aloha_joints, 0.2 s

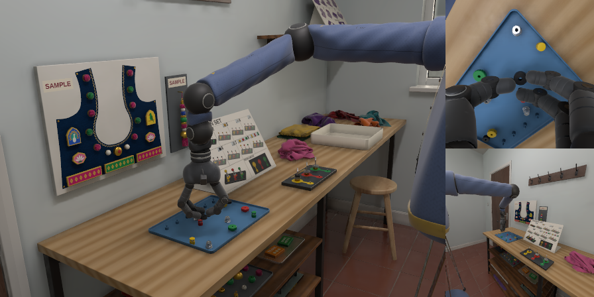R joints 94 10 -110 91 -70 3 129, 752 90 69, 0 0 -100, 75 67 0, 7, tips 0 -18 159, 15 18 161, -15 5 159. Torso joints 738. Camera 3 915 581, 61 -75 -26, -78 -62 -4
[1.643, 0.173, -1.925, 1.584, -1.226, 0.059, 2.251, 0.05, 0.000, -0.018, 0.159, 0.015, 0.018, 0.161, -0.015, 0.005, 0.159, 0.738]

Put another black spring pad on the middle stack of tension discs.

[1.703, 0.244, -1.937, 1.657, -1.233, 0.099, 2.195, 0.00, 0.000, -0.014, 0.158, 0.015, 0.015, 0.159, -0.015, 0.005, 0.160, 0.723]
